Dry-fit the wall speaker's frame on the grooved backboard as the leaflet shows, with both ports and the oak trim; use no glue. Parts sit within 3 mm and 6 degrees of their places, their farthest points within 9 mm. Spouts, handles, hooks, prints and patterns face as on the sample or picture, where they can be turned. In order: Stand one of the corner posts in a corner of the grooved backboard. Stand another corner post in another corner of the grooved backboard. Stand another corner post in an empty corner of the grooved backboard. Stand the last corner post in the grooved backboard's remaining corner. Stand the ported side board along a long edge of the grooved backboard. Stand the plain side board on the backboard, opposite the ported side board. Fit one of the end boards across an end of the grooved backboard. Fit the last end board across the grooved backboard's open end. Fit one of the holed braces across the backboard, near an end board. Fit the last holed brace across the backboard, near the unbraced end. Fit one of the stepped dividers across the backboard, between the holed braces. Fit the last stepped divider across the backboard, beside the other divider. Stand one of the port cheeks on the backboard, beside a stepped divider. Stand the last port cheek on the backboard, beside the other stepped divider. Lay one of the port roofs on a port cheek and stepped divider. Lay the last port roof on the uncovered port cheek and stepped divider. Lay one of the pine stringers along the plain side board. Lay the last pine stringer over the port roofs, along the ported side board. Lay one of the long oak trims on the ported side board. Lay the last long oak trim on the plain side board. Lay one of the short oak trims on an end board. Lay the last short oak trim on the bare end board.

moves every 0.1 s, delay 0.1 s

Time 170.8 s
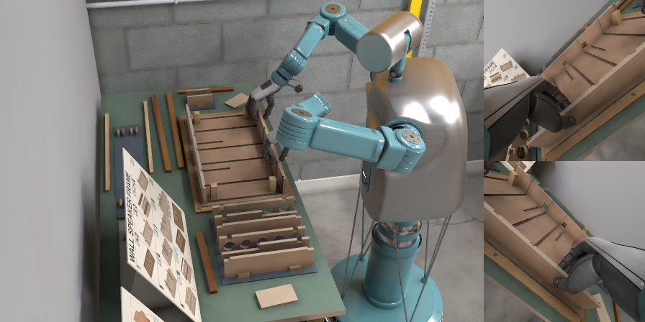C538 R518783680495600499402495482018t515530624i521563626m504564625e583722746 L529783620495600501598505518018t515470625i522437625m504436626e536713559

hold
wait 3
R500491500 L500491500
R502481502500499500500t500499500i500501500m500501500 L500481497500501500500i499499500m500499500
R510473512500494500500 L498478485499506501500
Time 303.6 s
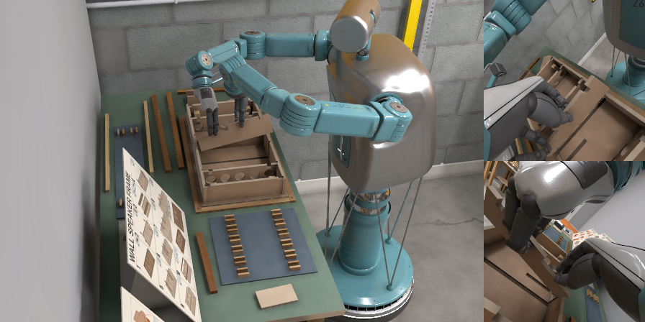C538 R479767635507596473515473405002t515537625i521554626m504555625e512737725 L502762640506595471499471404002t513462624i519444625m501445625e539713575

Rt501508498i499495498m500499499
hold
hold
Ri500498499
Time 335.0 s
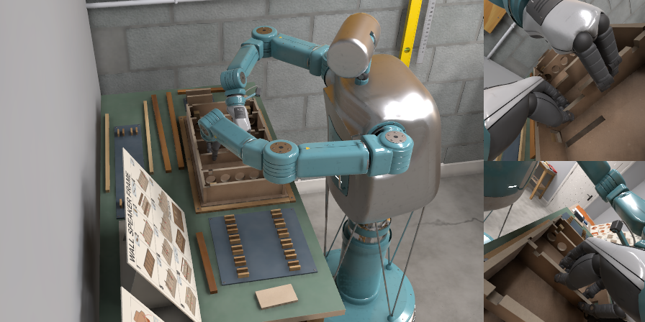C538 R503785636498600491517491402003t516537624i521554625m503555626e522736730 L479789632499600500519500402002t515462625i521445626m505444625e526735553

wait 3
R500502500 L500503500
R500500500500500500500t502527488i498483492m501491496 L500501500500500500500t505471487i499519492m500508497
Rt500509497i499494498m501497499 L500500500t502490497i500507498m500503499
Rt500499500i501500500m500501500 Lt500501500i501500500m500499500
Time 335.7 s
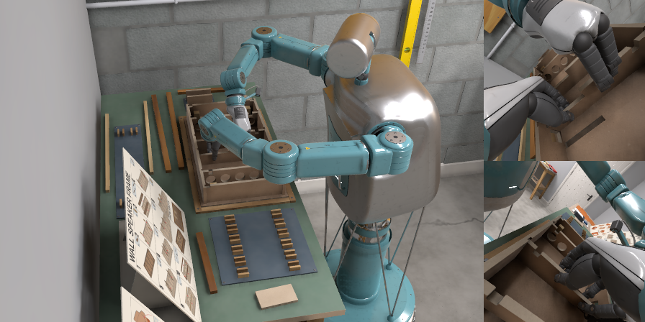C538 R503784636498600491517491402004t515536624i520555625m503555626e523736730 L479789632499600500519500402003t515462625i520444626m505443625e526735553

Ri501501500 Lt500501500i501499500
Rt500499500i501502500m500502500 L500501500t500502499i500499499m500499499
Rt500498500i500502500m500502500 Li500498499m500498499
Rt500495500i500505500m500507500 Lt500506500i500495500m500494500
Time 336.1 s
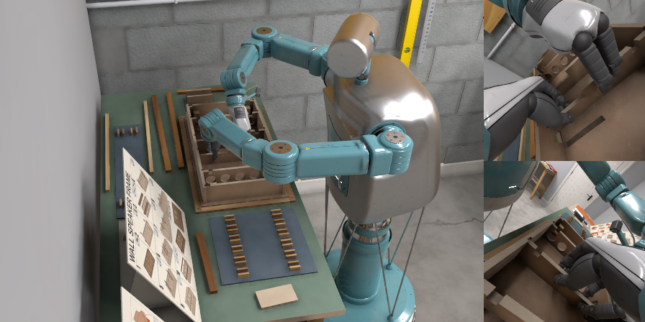C538 R503785636498600491517491402008t515534624i521557625m503557626e523736730 L479789632499600500519500402008t515465625i521442626m505441625e526735553

Rt500495500i500506500m500506499 Lt500507500i500494500m500493501
Rt500497500i500504500 Lt500504500i500496500m499496501
Rm501501499 Lm499500500
Ri500501500
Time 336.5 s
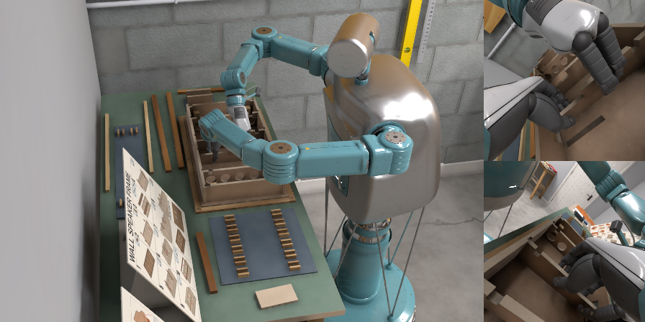C538 R503785636498600491517491402018t515530624i521563625m504563625e523736730 L479789632499600500519500402019t515470624i521436625m504436625e526735553

hold
Rt500501500
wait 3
R500490500 L500490500
R499480501500501500500t500499500i500501500m500501500 L501479498
R497476506500506500500 L504466491500498500500
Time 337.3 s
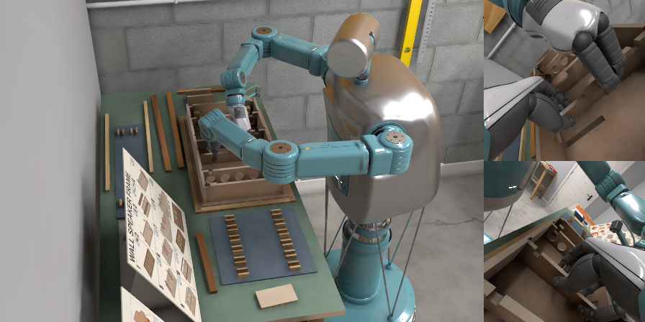C538 R502782636498600491517491402018t515531624i521563625m504563625e523735730 L479787632499600500519500402019t515470624i521436625m504436625e526733552

R495479512500512500500 L508462481500496500500t500503500i500498500m500497500
R493487518500516500500 L514468467500494500500t500508500i500492500m500492500e511476461
R492495520500519499500 L520480455500492499500t500513500i500487500m500487500e517480450
R491500521500520499500 L523488448500491499500t500516500i500484500m500484500e523484445
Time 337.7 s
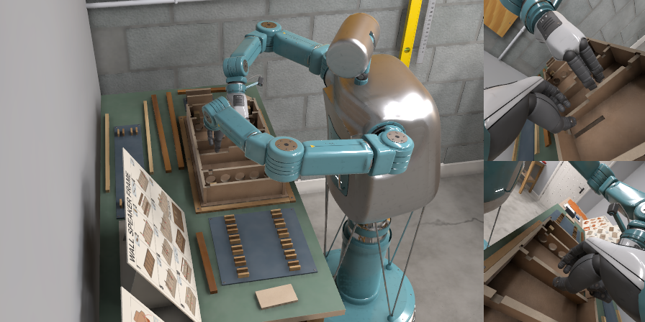C538 R501775641496600491503491400019t515530624i521564625m504564625e527733734 L482774624498600500524500403025t515473624i521433625m504433625e529726543

R491501521501520499500 L523491447500490499500t500516500i500484500m500484500e527488447
R491500521501520499500 L523492447500490499500e531492449
R491499521500520500500 L523491448500490500500e534494453
R491500521500520500500 L523491448500490499500e538494456
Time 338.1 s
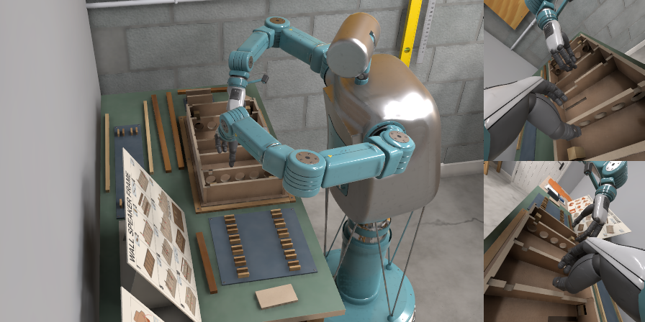C538 R496775650495600493471492405020t515530624i521564625m504564625e536732742 L493769600499600500539501408064t515492625i521414626m504413625e544720516

R491500521501520499500 L523491447500490499500
R491500521501520499500 L523492447499491499500
R491500521501519499500 L522491447499491499500
R491500521501519500500 L522491448500490499500
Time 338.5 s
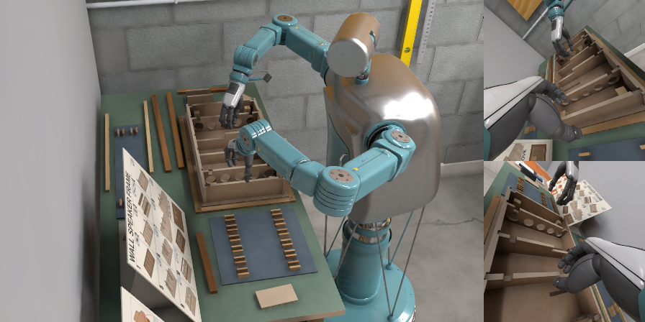C538 R493775659495600495445493417020t515530624i521564625m504564625e543732746 L503766578499600500551501414065t515493625i521413626m504413625e562720499

R491500521500520500500 L523491448500490499500e549504474
R491500521500520499500 L523491448500491499500e550505478
R491500521501520499500 L523491448499491499500
R490500521501520499500 L522491448499490500500
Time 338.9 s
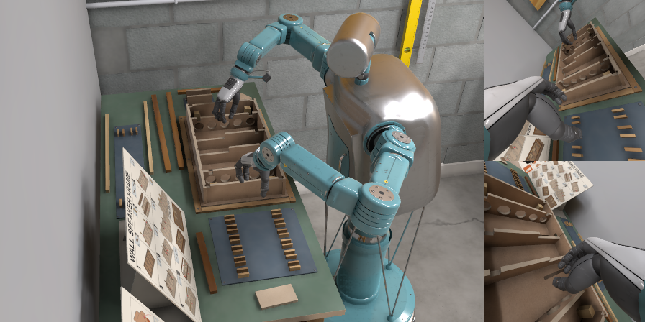C538 R489775667494600496426493433020t515530624i521564625m504564625e546732748 L511762559499600501562501421065t515493625i521413626m504413625e578722491

R491500521501520500500 L522491448500490500500
R491500522500520500500 L522491449500491499500
R491500521500520500500 L521492451499491499500
R491500521501520499500 L516493461499493499500
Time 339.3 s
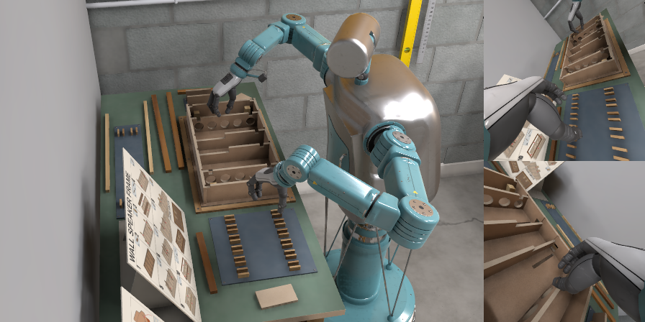C538 R486775676494600498410494457020t515530624i521564625m504564625e549733750 L520758538499600501572501430065t515493625i521413626m504413625e598728487

R491501521501520499500 L512495473500495499500
R490501522500520499500 L506497486
R490500522500520500500
R491500521500520500500 L499500500499500500500
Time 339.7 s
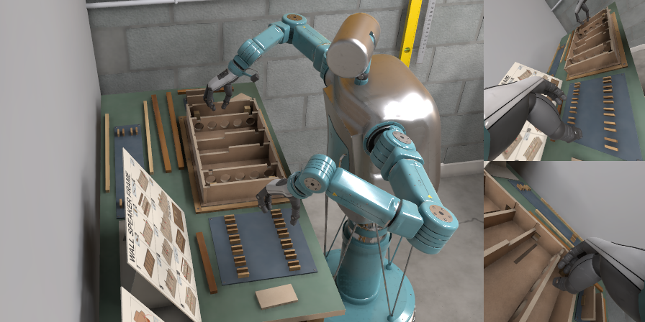C538 R481775686495600500401496488020t515530624i521564625m504564625e549733750 L526756525500600501577501436065t515493625i521413626m504413625e607731487

R491500521500519499500
R491500521500519499500
R491500521500520500500e495496498
R491500521500520500500
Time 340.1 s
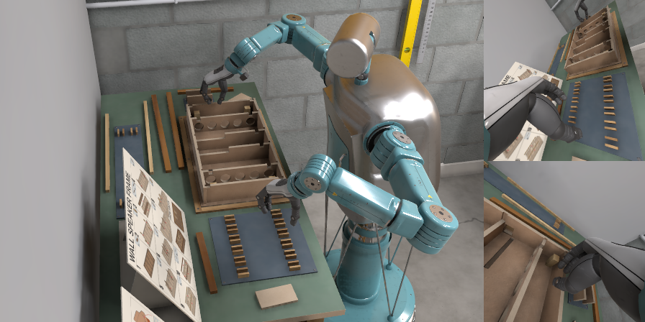C538 R478775695497600501401497516020t515530624i521564625m504564625e548732749 L526756525500600500577500436065t515493625i521413626m504413625e606731487

R491500521500520500500
R491501521500520499500
R490500521500520499500
R490500521500520500500
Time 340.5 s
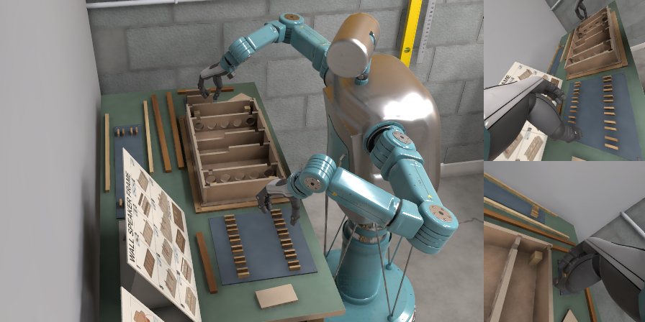C538 R474775703497600501409497541020t515530624i521564625m504564625e546732748 L526756525500600500577500436065t515493625i521413626m504413625e606731487

R491500522500520500500
R491500522499519500500
R491500521499519500500
R491500521500520499500
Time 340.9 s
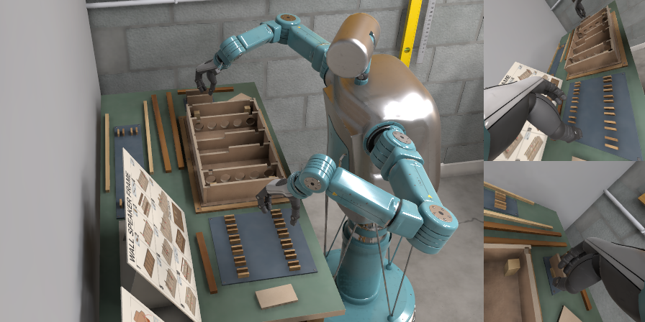C538 R470775713498600501426498568020t515530624i521564625m504564625e542732746 L526756526500600500577500436065t515493625i521413626m504413625e606731487

R491500521500520499500
R491500521500520500500
R491500521500520500500
R491500521500520500500e490496493
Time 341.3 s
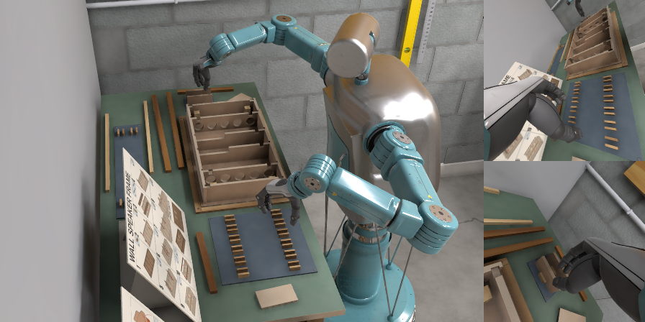C538 R466775722499600500449499586020t515530624i521564625m504564625e538732743 L526756526500600500577500436065t515493625i521413626m504413625e606731487

R491501521500519500500
R491502521500519500500
R491507519500518500500
R494514513500512500500
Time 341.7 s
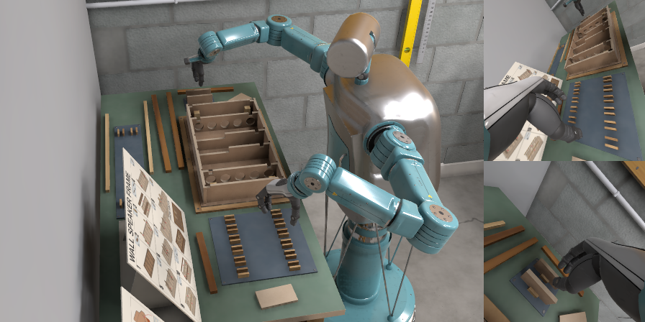C538 R462776731500600500475500597020t515530624i521564625m504564625e533731740 L526756526500600500577500436065t515493625i521413626m504413625e606731487

R498519506500506500500
R500514502
hold
hold
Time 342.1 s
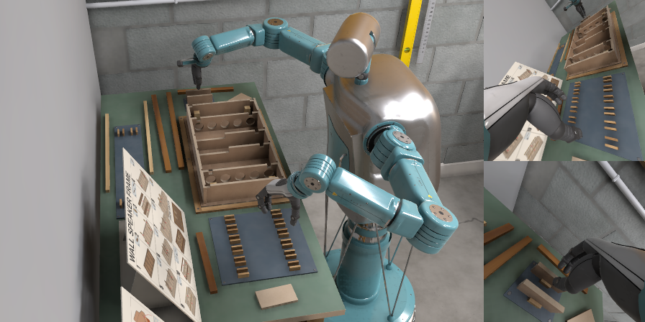C538 R461781733500600500483500599020t515530624i521564625m504564625e532733739 L526756526500600500577500436065t515493625i521413626m504413625e606731487

hold
hold
R499506500
R499512500501500500500
R500516500
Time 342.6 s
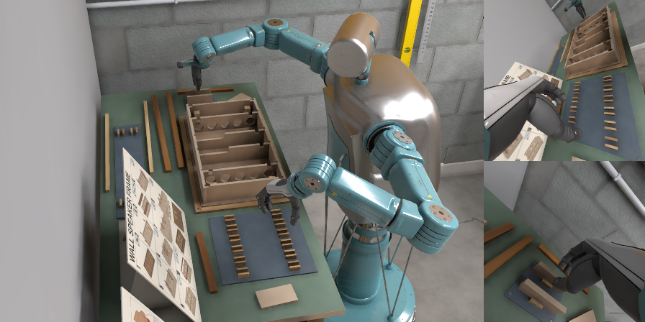C538 R461784733500600500483500599020t515530624i521564625m504564625e532734739 L526756525500600500577500436065t515493625i521413626m504413625e606731487

R500515500
R500510500
hold
hold
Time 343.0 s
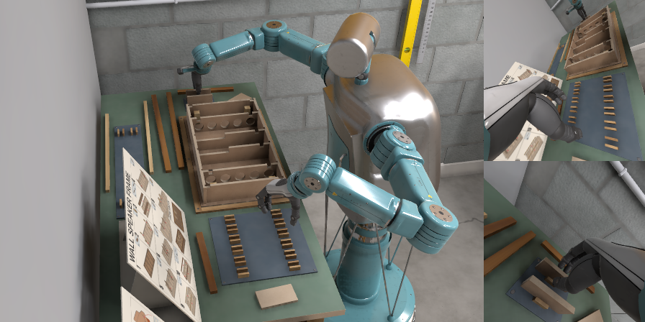C538 R461788733500600501483499599020t515530624i521564625m504564625e532735739 L526756525500600500577500436065t515493625i521413626m504413625e606731487

Rt500503500i500498500m500498500
Rt500505500i500496500m500496500
Rt500505500m500496500
Rt500505500i500496500m500495500
Rt500504500i500496500m500495500
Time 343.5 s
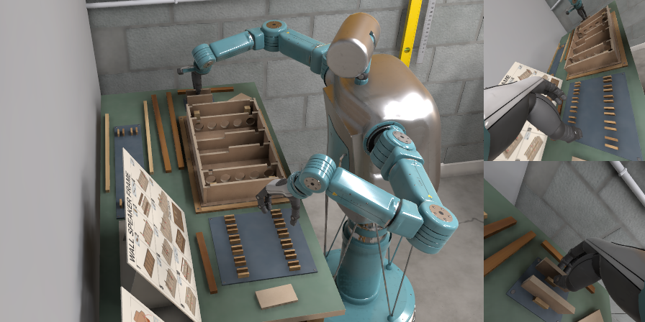C538 R461788733500600501483499599010t515535624i521560625m504559625e532735739 L526756525500600500577500436065t515493625i521413626m504413625e606731487

Rt500504500i500496500m500495500
Rt499500500i500496500m500501500
Rt500502499i499500500m500499500
Rt501515495i499492497m500495498
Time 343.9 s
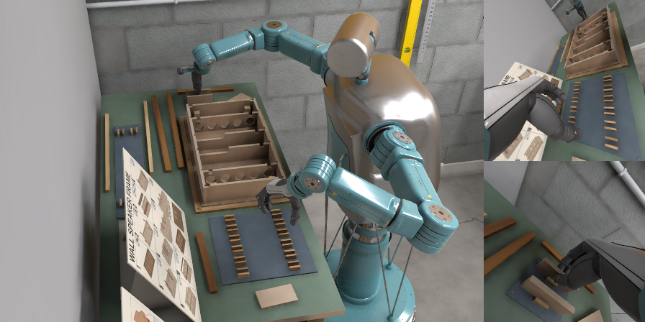C538 R461788733500600501483499599007t515535625i521557626m504558626e532735739 L526756525500600500577500436065t515493625i521413626m504413625e606731487

Rt503528488i499484493m500490496
Rt505535482i499478489m501488493
hold
Rt504533483i498478489m501487494
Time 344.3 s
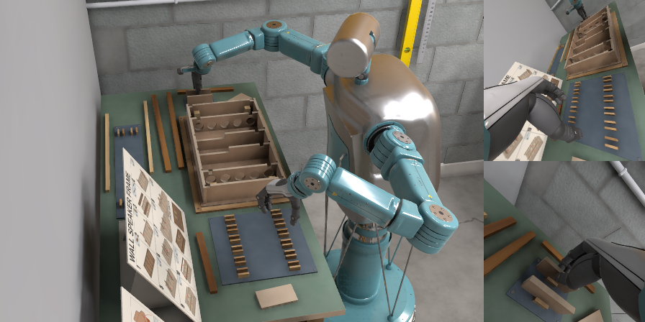C538 R461788733500600501483499599002t516539624i519557625m505556625e532735739 L526756526500600500577500436065t515493625i521413626m504413625e606731487

hold
Rm500488494
hold
R500495500
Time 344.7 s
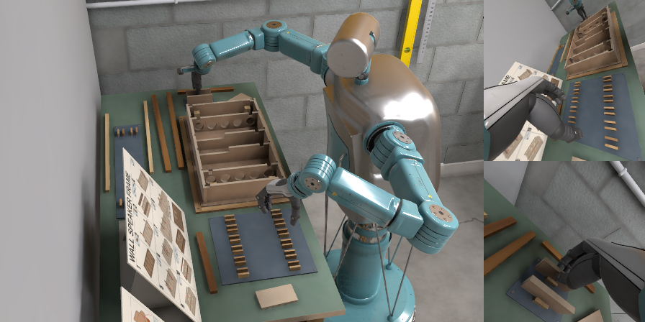C538 R461788733500600501483499599003t516539624i523556625m505557625e532735739 L526756525500600500577500436065t515493625i521413626m504413625e606731487

R500485499
R500471497
R501458494e500485499
R503453485499499501500e499482498
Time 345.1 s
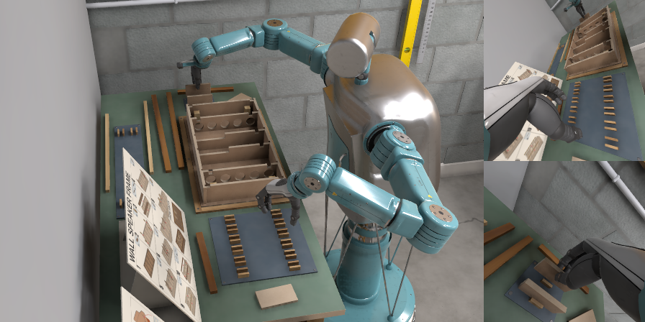C538 R461777732499600501483499599003t516539624i523556625m505557625e532732739 L526756526500600500577500436065t515493625i521413626m504413625e606731487

R506456473
R509467461498500501500
R511480451497500502500e491487490 L500500500
R512491447496499503500e490484488
